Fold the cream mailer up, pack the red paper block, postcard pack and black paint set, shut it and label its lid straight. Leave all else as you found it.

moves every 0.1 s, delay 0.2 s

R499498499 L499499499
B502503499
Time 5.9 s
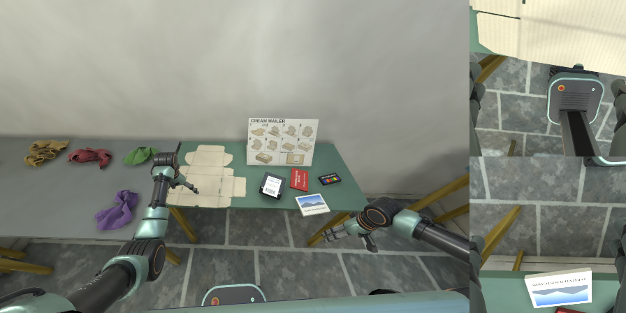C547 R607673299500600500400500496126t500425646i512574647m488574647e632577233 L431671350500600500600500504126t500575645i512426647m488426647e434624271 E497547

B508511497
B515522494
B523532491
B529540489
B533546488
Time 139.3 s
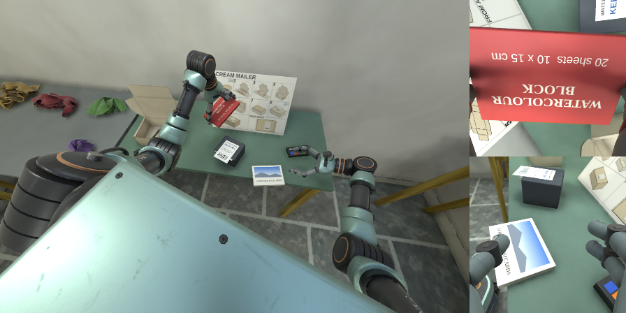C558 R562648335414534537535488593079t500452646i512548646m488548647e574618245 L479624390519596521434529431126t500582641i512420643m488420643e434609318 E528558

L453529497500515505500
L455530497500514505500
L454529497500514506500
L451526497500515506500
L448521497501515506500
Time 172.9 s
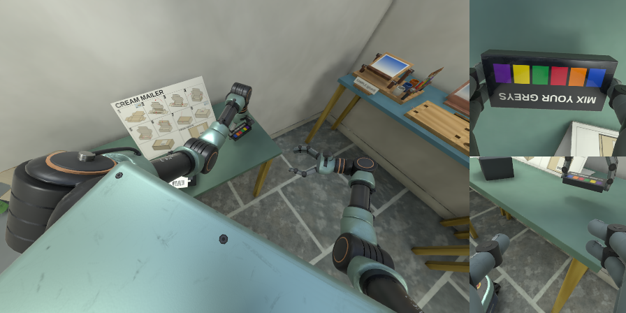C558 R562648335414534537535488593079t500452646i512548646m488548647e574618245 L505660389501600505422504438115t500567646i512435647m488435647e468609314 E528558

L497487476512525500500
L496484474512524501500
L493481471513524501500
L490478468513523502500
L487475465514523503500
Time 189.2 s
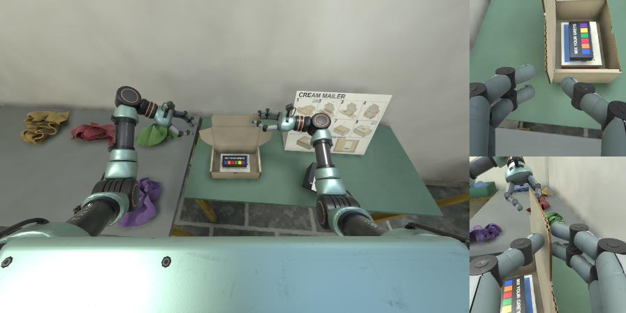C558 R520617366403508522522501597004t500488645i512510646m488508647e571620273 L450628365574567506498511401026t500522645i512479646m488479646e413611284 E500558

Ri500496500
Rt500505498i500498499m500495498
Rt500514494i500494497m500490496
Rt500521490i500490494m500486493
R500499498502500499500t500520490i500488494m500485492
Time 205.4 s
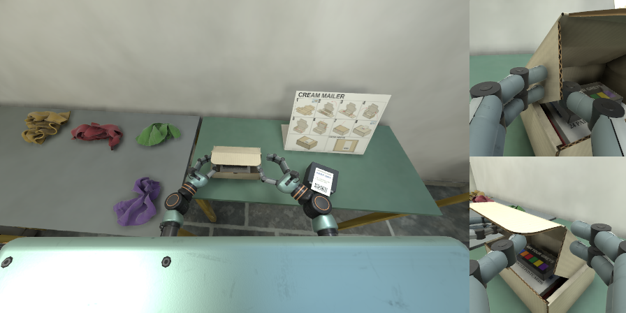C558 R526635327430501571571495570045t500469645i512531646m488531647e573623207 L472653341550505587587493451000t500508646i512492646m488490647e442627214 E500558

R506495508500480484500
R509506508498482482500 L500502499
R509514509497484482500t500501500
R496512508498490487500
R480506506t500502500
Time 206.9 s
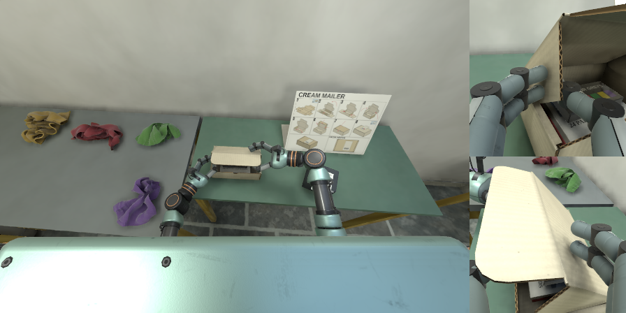C558 R514639336410533530525483595046t500468645i512531646m488531647e568630240 L472653340550506587587493451000t500509646i512492646m488490647e443627214 E500558

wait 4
Lt500495498i500504498m500507497
L500501498t500499500i500501500m500501500
Lt500502500i500498500m500498500
L501500498t500503500i500497500m500497500
L501500497t500504500i500496500m500496500
L500499496t500508500i500492500m500493500
L499499490i500492500m500494499
L499499483t500505499i500495500m500497499
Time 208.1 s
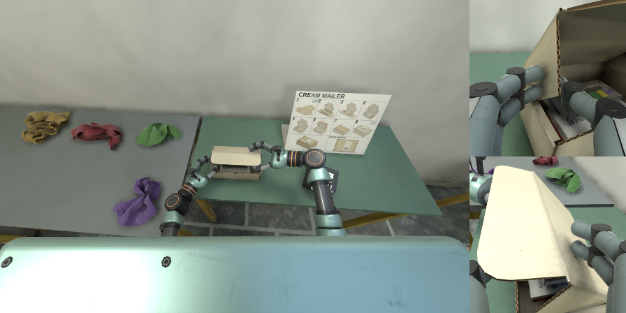C558 R514639336410533530525483595046t500468645i512531646m488531647e568630240 L472654340550506586587493450009t500513646i512488646m488486647e442627213 E500558

L499499478
Rm500499500 L499499475
L499499475
L499499478
L499499487
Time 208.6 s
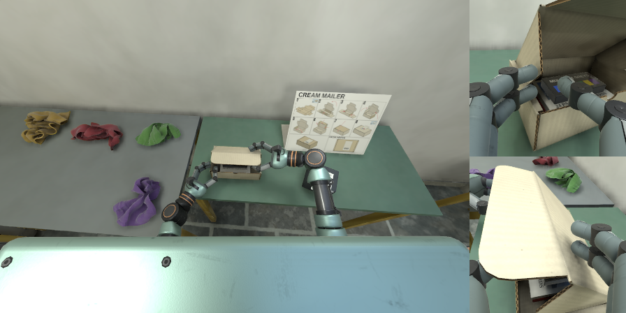C558 R514639336410533529525483595046t500468645i512531646m488532647e568630240 L471654329550506586587493450020t500519645i512482646m488482647e442624205 E500558

Rm500498500 L499499495
hold
hold
hold
hold
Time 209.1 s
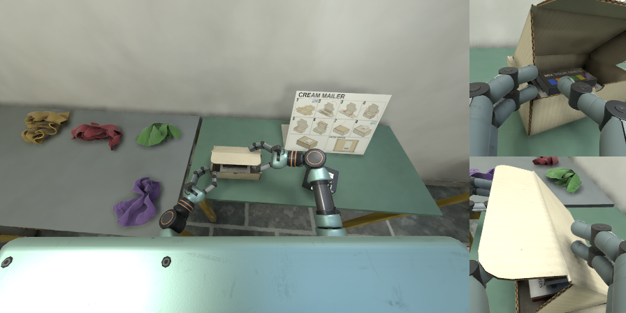C558 R514639336410533530525483595046t500468645i512531646m488532647e568630240 L471654325550506586587493450020t500519645i512482646m488482647e442621200 E500558

Rm500498499
L500500500
hold
Rm500497500
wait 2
L486496494t500509500i500491500m500491500
L473492490500501500500t500518500i500483500m500483500
L473493489502506502500t500524500i500476500m500476500
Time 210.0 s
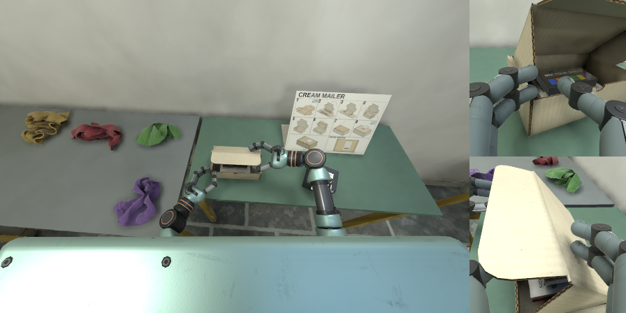C558 R514639336410533530525483595046t500468645i512531646m488531647e568630240 L471654325550506586587493450020t500519645i512482646m488482647e442622200 E500558

L480496490504511504500t500527500i500473500m500473500
L497502496505516507500t500527500i500472500m500472500
R500499499 L512507503506520509500t500527500i500474500m500474500
L516511508505523510500t500527498i500472498m500472498
Rm500497499 L514513511503524511500t500527493i500472492m500472492
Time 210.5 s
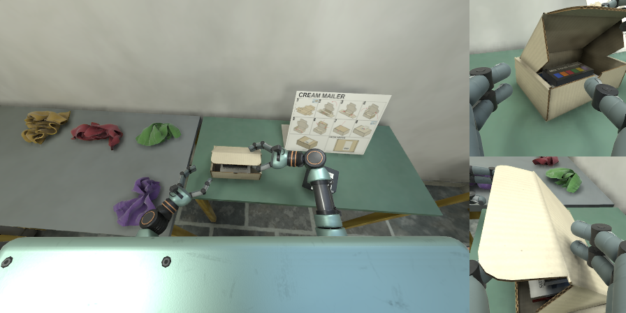C558 R514639336410533530525483595046t500468645i512531646m488531647e569630240 L462652321563506578578501437083t500551646i512451647m488451647e421621201 E500558

L508513514500524513500t500526487i500472486m500472486
L502513518498524514500t500522485i500478486m500478486
L495511523496523515500t500515488
L489509528494522516500t500508493
L481505533491520517500t500502498
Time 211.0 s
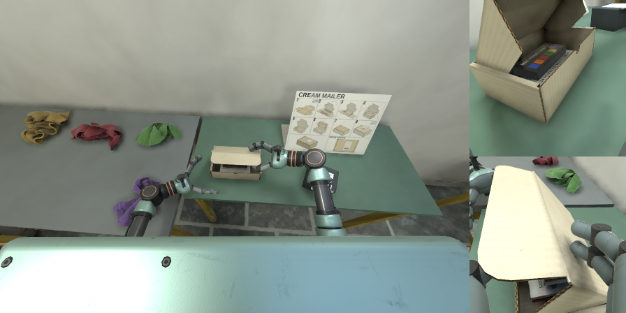C558 R514639336410533530525483595046t500468645i512531646m488531646e568630240 L468660327588520544541517410126t500591635i512410636m488409636e416627225 E500558

L476501536488519517500
L479500535488516513500
L487502532490513509500
L504508519493508503500
Rm500498500 L520513505497503496500
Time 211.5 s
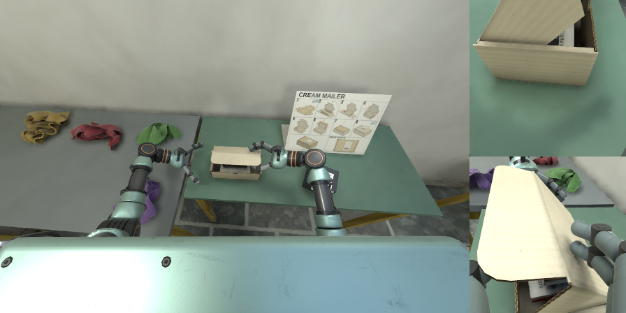C558 R514639335410533530525483595046t500468645i512531646m488531646e568630239 L458664344587549504501506400126t500598629i512404633m488404632e415623263 E500558

L526512497500501495500
L525507497
L523506498
L521504498500499500500
L515502498
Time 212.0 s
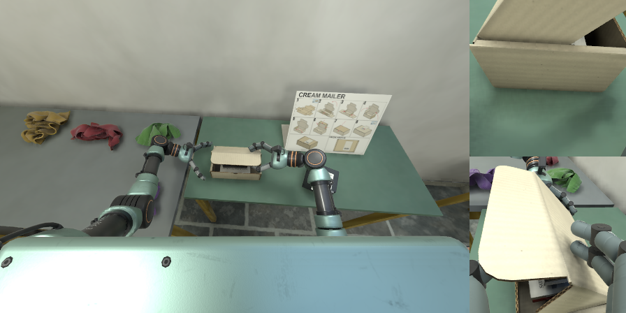C558 R514639335410533530525483595046t500468645i512531646m488531647e568630239 L467669349588547494493500400126t500598629i512404633m488404632e423620276 E500558

hold
hold
hold
hold
L500499500t500497503i500503502m500503502
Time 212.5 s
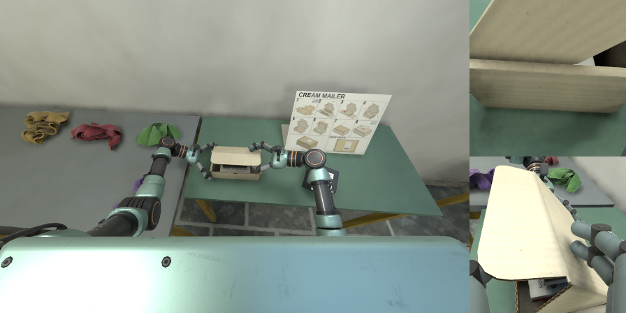C558 R514639335410533529525483595046t500468645i512531646m488531647e568630239 L473671348588547495494500400126t500598629i512404633m488404632e427621275 E500558

R501499499500499500500 L500499500500501500500t500494505i500505503m500506503
R506500499500493500500 Lt500494505i500505503
R512500500500485500500 Lt500493505i500505503m500505503
R515500501500482500500 Lt500494505i500506504m500504504
R515499501500482500500 Lt500495504
R513499500500482500500 Lt500495504i500504504m500505504
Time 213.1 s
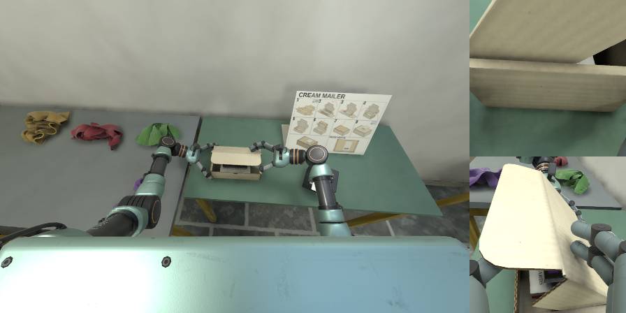C558 R517639335408533519514483598046t500468645i512531646m488531647e572629245 L473671349588547494493500400126t500592634i512409636m488410635e427620276 E500558

R512499500500482499500 Lt500499501i500504503m500507505
R512499501500481499500 Li500505503m500507504
R510499502500483500500m500498500 Lt500501499i500507504m500507504
R506499501500489500500 Lm500507504
Li500504503
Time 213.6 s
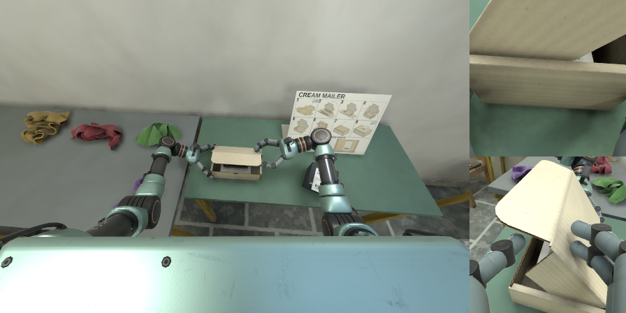C558 R524639335407533487480483597046t500468645i512531646m488531647e574624264 L473671348588547494493500400126t500588638i512416641m488417642e427620276 E500558

Li500499499m500505503
Lt500498501i500501500m500501500
Lt500485507i500512504m500512504
R500499499 Lt500471511i500523508m500524507
R501498499496501499500 Lt500460512i500532509m500534508
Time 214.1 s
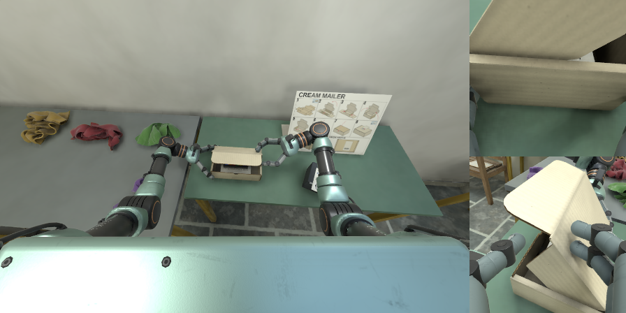C558 R525639335408533478471483594046t500468645i512531646m488531647e573622269 L473671348588547494493500400126t500588638i512419643m488423645e427620275 E500558

R503496499489503497500 Lt500462511m500534507
R504494500484504496500 Lt500459511i500530508m500536507
R503494501482503495500
R501495501482503495500m500499499 Lm500536507
R499495502483503495500
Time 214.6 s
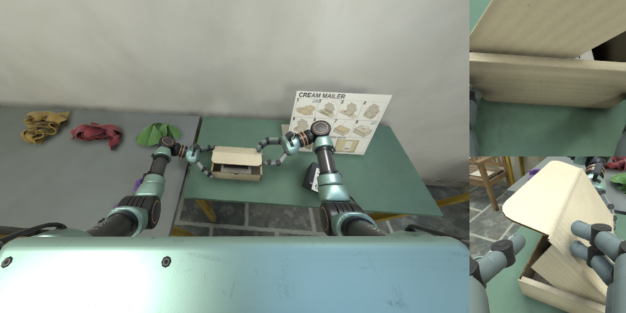C558 R526637336409533476474498597045t500468645i512531646m488531647e574621270 L473671348588547494493500400126t500584640i512425645m488425646e427620276 E500558

R498495501483504495500
R498495501483505494500
R497495501485507495500m500498500
R495496500489510497500
R494498498494513498500
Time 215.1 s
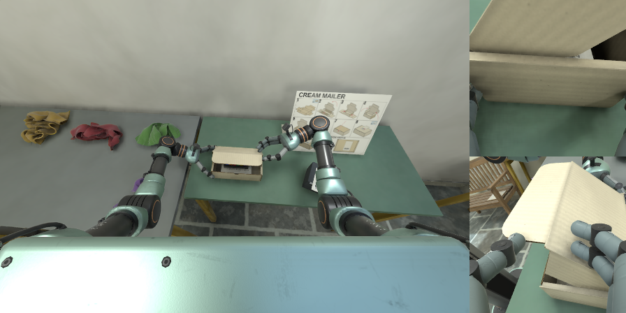C558 R526635337410533472483532593046t500468645i512531646m488532646e572619274 L473671348588547493492500400126t500584640i512425645m488425646e427620276 E500558

R492498497498516499500m500498500
R490498496501518500500
R490498496502518501500 Lt500459510i500529507m500537507
R490499497502518501500
R490499497502518500500
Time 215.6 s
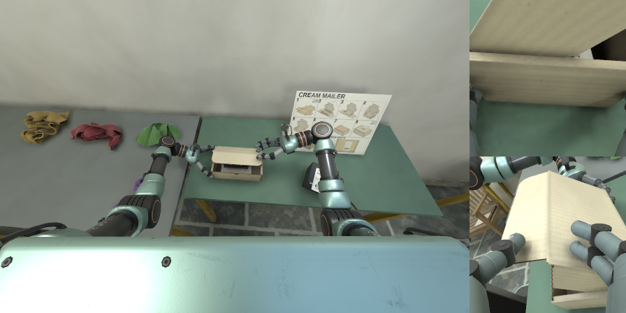C558 R522634337406534493508542590045t500468645i512531646m488530646e574624262 L472671348588547493492500400126t500584640i512425645m488425646e427620276 E500558

R489499496502519500500
R489499496502519500500m500500501
R492499497502514500500
hold
R499499499500501501500m500499500 Lt500460511m500538507
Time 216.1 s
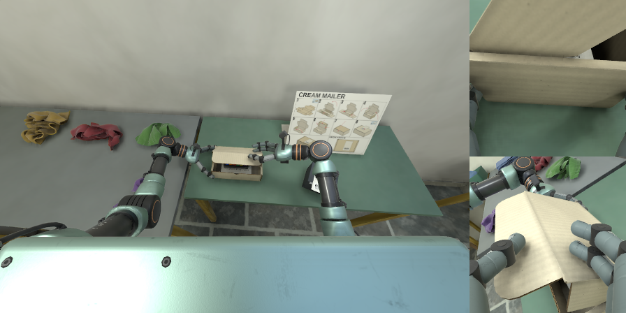C558 R516634337410534527540539583045t500468645i512531646m488530646e571629243 L472671348588547493492500400126t500584640i512425645m488425646e427620276 E500558

hold
hold
R500502497507497497500m500499499 L504499499500500500500t500464511i500524507m500535507
R500504495514495495500 L507499498500501500500t500467510i500522506m500532507
R500505494517494495500 Lt500469510i500520506m500530507
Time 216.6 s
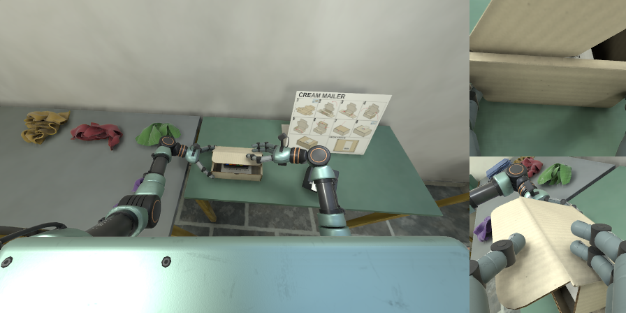C558 R515633337411533532544538581046t500468645i512531646m488531647e570629240 L473671348588547493492500400126t500585640i512425645m488426646e427620276 E500558

R501505494517494494500m500499500 Lt500470510i500519506m500529507
R501506495516494494500t500499500 Lt500472510i500518506
R500506496516494494500 Li500517506m500528507
R500507496517494494500m500501500 Lt500473510
R500507496516494494500 Li500516506m500527507
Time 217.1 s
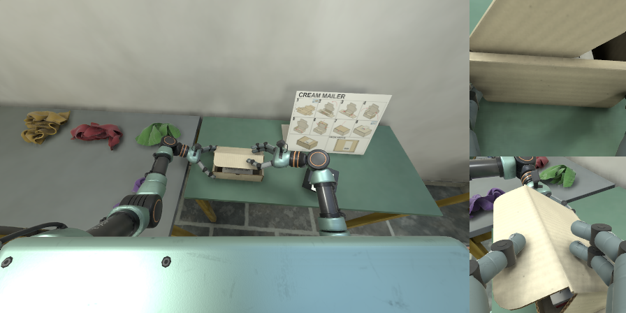C558 R515636335411533532537508593045t500468645i512531646m488530646e570630237 L474671348588547492491500400126t500585640i512425645m488426646e428620276 E500558

R501508497516493494500 Lt500474510
R501510498517493494500
R501511500517494494500t500501500
R501512501517494494500
R501513502516494494500t500502500
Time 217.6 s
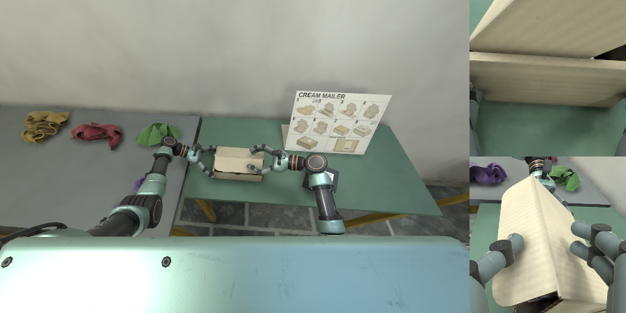C558 R515641333411533532524475594047t500466646i512531646m488531646e570630235 L474671348588547493492500400126t500585640i512424645m488426646e428620276 E500558

R502515503514495495500t500503500
R502516504511496496500 L500500499
R501516503507498497500
R500514499499501500500t500503499
R499512495493503502500
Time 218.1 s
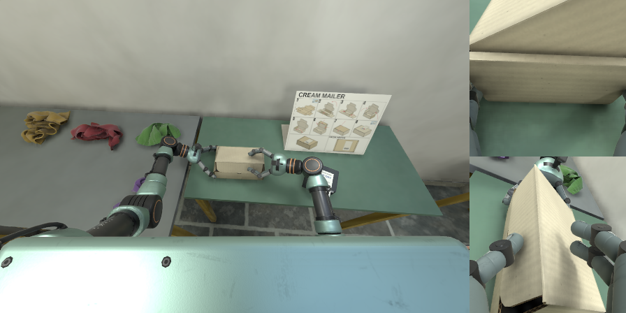C558 R515648334411533532511449585047t500467646i512531646m488531646e568630236 L474671349588547493492500400126t500584641i512424645m488425646e428620277 E500558

R500509496494503501500t500502500
Rm500498500
R500506499497501500500t500504499i500496499m500491499 Lt500477508i500516505m500528507
Rt500509498i500492498m500486498
R501505500498500500500t500511497i500490498m500484498 Lt500483507i500512504m500521506
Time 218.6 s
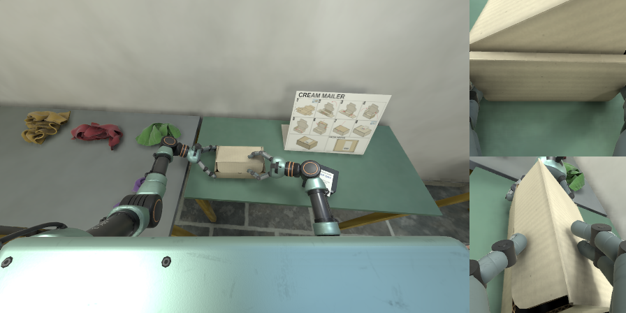C558 R515652333411533533514451586048t500470645i512531646m488539647e568630235 L474671349588547493492500400126t500583641i512424645m488426646e428620277 E500558

R502501500503497498500t500509498i500493499m500486499 Lt500494503i500503502m500507503
R503497501507493497500t500507499i500498500m500487499 L502500498t500501500i500499500m500499500
R504493501506493497500t500503499i500501500m500491499 Lt500502499i500498499m500498499
R504490501503495498500t500501500i500503501m500494500 Lt500503498i500498498m500497498
R502489501499499500500t500499500i500504501m500497500 L502499498t500503497i500496497m500496497
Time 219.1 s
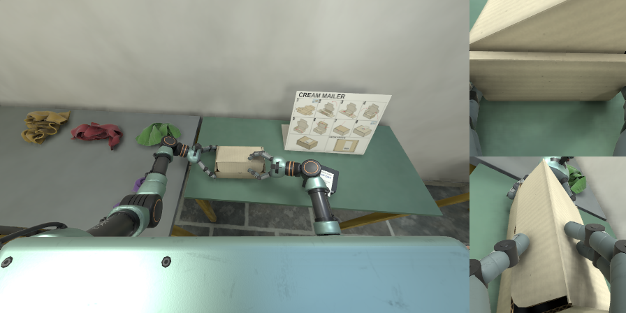C558 R516651333410533530508446584040t500473645i512524645m488536646e569630236 L475671349588547493492500400126t500584641i512422645m488424646e428620277 E500558

R500489501495502502500i500504501m500498500 Lt500508493i500487491m500487491
R500493501495502502500t500499501m500499500 L502498499501499500500t500508493i500484489m500486490
R500497500t500502500i500500501m500498500 L502498499501497500500t500505496i500490493
R499499500500500500500t500502500 L503499498500496500500
Rt500502500 L504499498500496500500
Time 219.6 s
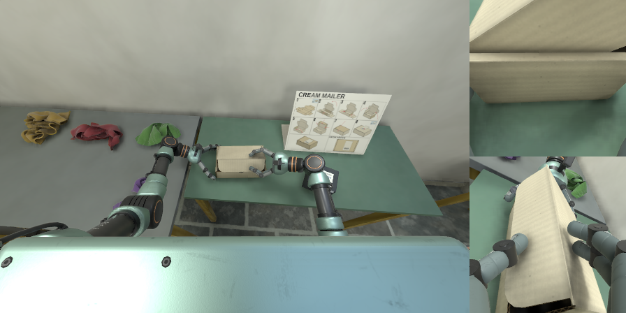C558 R516647333410533527507448585043t500471645i512528646m488533647e570629238 L475671348588547493492500400126t500592634i512411637m488414639e428621276 E500558

L503499499i500501500
hold
hold
Lt500499500i500499500
Rt500501500 Lt500495504i500503503m500504503
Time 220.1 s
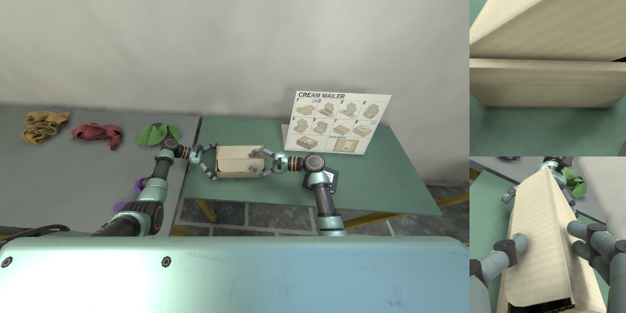C558 R516647334410533527506448585042t500471645i512527647m488533647e570630238 L477671348588547498497500400126t500594633i512409635m488408635e429622272 E500558

L502499499500498500500i500504504m500505504
L504499500500496500500i500505504
Lt500495504i500506504m500504503
Ri500501500 Lt500494504i500506504m500505503
Lt500494504i500506504m500505503
Lt500499500i500501500m500504503
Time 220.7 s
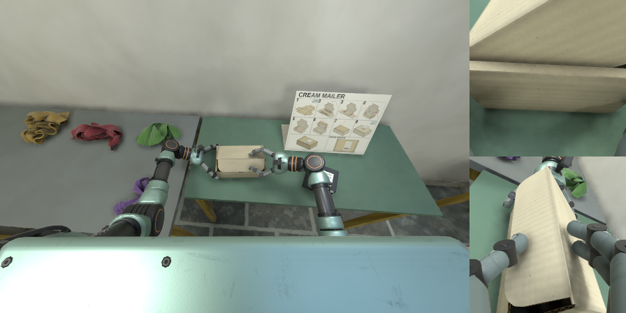C558 R516647334410533527506448585042t500471645i512527647m488533647e570630238 L478671348588547501501500400126t500588637i512413639m488413638e429623271 E500558

Lm500503503
Lm500504503
Li500499500m500506503
R500499500 Lt500501500i500498500m500507504
R502499503500499500500 Lt500495503i500503502m500506503
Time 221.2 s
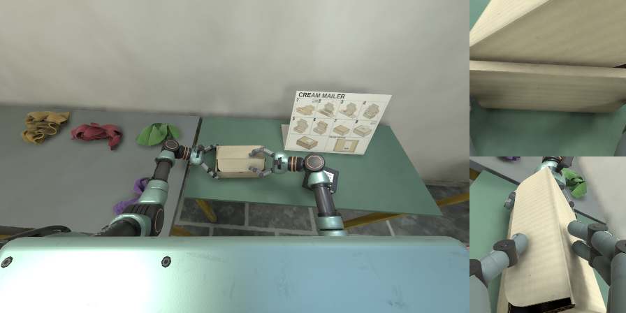C558 R516647334410533527506448585042t500471645i512528647m488533647e570630238 L478671348588547501501500400126t500587638i512416640m488419643e429623271 E500558

R504499507499498500500 Lt500480508i500515506m500517505
R504500509499498500500 Lt500466511i500527509m500528507
R503502509501498500500 Lt500463510i500528508m500533508
R502505508 Lm500533508
R501506507 Lt500465509m500534508
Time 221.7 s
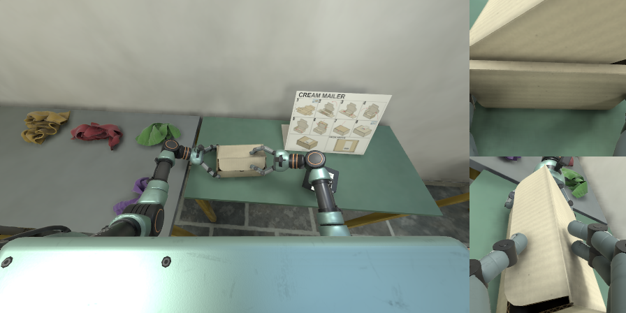C558 R518647336409534524504449586043t500470646i512528647m488532647e571629242 L478671348588547501501500400126t500582640i512420642m488422644e429623270 E500558

R501505505
R501502502 Li500523508
hold
hold
R502502503504497499500
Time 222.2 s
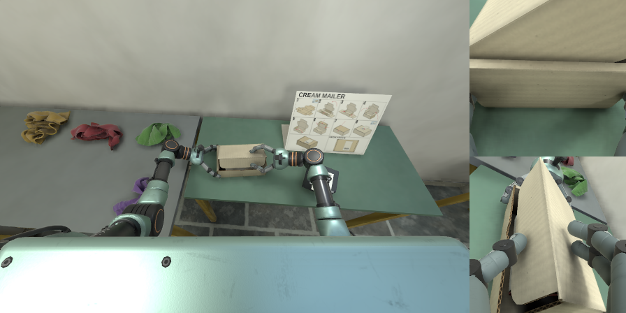C558 R518649339409533524504449586043t500470646i512528647m488532647e571629246 L478671348588547501501500400126t500581641i512422642m488423644e429623270 E500558

R504505505507494499500
R503508503507494498500
R502509500507496498500t500498500i500503500m500499500
R501506499
R501502499502500499500t500498500
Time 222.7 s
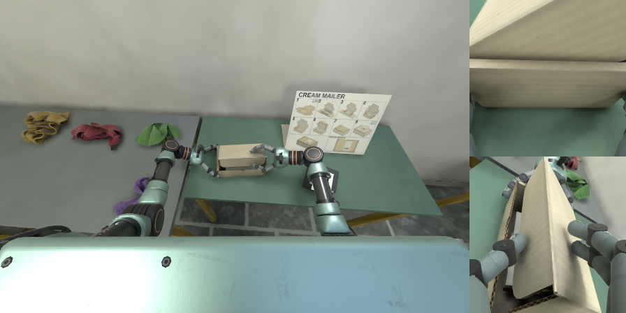C558 R519651340408533520497443582043t500470646i512528647m488532647e571628249 L478671348588547501501500400126t500581641i512421642m488423644e429623270 E500558

hold
L500500499500501500500
Rt500501499m500498500 Lt500466509m500535508
hold
hold
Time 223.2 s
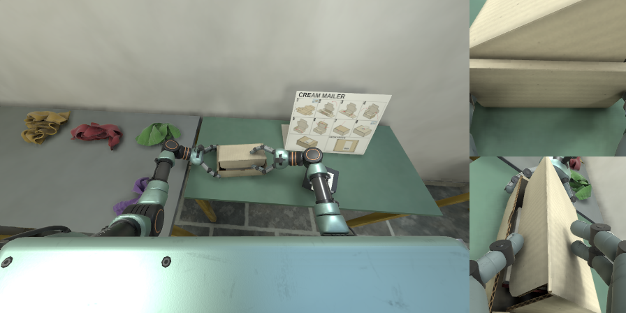C558 R519652340408533520495439579048t500466646i512531647m488532647e571628249 L478671348588547501502500400126t500581641i512421642m488423644e429623270 E500558

R501503499491503502500t500502500
R501505498483505504500
R501504498487504502500t500503500
R501503499495502500500t500505499m500496499
Rm500495499
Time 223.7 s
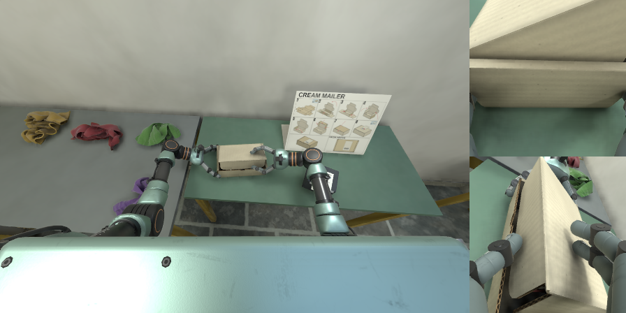C558 R519653340407533519500450586050t500465646i512531647m488533647e571628249 L478671348588547501502500400126t500582641i512421642m488423644e429623271 E500558

Rt500506499m500494499 Lt500467509m500536509
R502502500t500500499i500506499m500500499
R505504497498501500500t500497499i500508499m500503499
R508507494t500497500i500507500m500504499
R506510493502499499500t500497500
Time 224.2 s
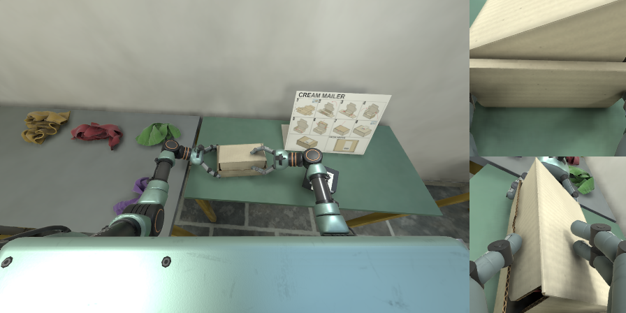C558 R519653339408533519501453588051t500464645i512532647m488534647e571628249 L478671349589547501502500400126t500582641i512421642m488423644e430623271 E500558

R504514494505498499500
R502515495506498499500t500498500
R502515496505498498500m500496500
R501513497498501500500m500495500
R501510498492503501500
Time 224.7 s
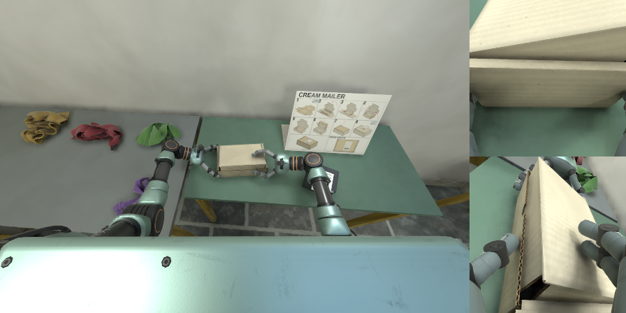C558 R521658337407533519499447585062t500461645i512539647m488542646e572628247 L478671348588547502502500400126t500582641i512422642m488423645e429623270 E500558

R501507498493503501500m500494500 Lm500537508
hold
Rm500494500
Rm500494500
hold
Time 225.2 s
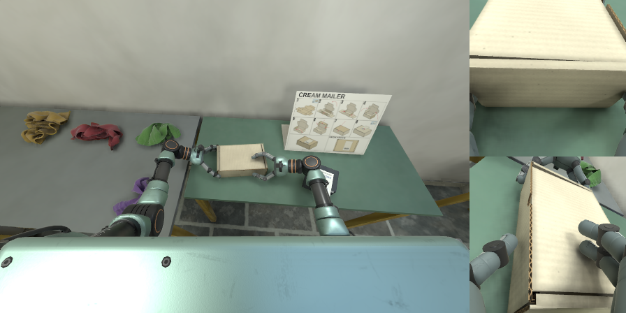C558 R521662337408533519501452588062t500460645i512539647m488541647e571629247 L478671348588547501502500400126t500582641i512422642m488423645e429623270 E500558

Rm500493499
R502499499t500504501i500496500 Lt500476508i500517506m500528507
R503489499t500512501i500488500m500487500 Lt500492504i500506503m500509504
R505478498t500512500i500488500 L499500498t500501500i500499500m500499500
R505472498t500512500i500488500m500488501 Lt500501500i500498500m500498499
R504471499t500504499i500498500m500499500 Lt500502499i500498500m500497498
R502482500t500516495i500489497m500489497 L499499499t500502498i500498500m500497497
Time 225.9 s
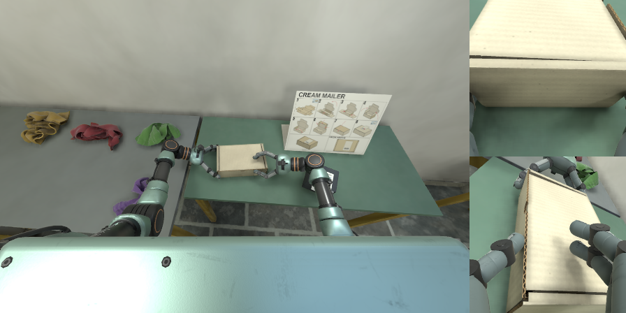C558 R523656336408533519502453588043t500469646i512529647m488529647e573628246 L477671348588547501501500400126t500585640i512419641m488421644e429623270 E500558

Rt500528489i500479493m500479493 L497498499500500500500t500507495i500491495m500488491
Rt500502501i500496500m500495500 L488496499500498500500t500511491i500485489m500482488
Rt500503500i500495500m500495500 L477492499500497500500t500508494i500489492m500487492
Rt500487505i500508503m500508503 L467485498500497503500t500503497i500496496m500496497
Rm500505502 L462477498500497506500i500501501m500502501
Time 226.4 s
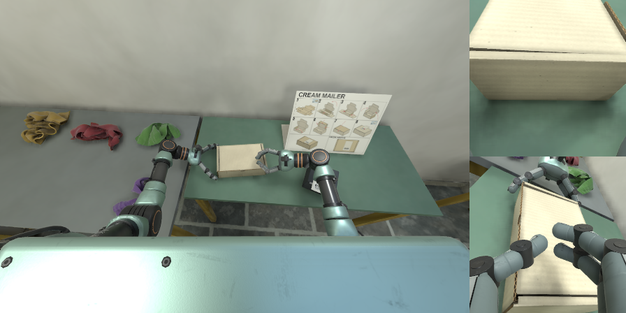C558 R523650336408533519502453588010t500488642i512514644m488515644e575628245 L474670348588547502503500400126t500593633i512407635m488407634e427624269 E500558

L465467498500498507500
Rt500497501i500503501 L470460498500500507500
R500499499 L484460498500501505500i500501500
L496463498
L501478499
